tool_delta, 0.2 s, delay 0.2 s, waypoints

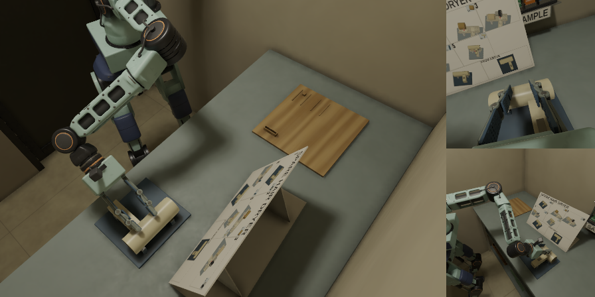R -259 853 381, 61 59 -53, -65 0 -76, 46. Base. Camera 1770, -4 82 58, 100 5 0

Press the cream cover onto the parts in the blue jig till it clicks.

R482500513500500500500 B500500500
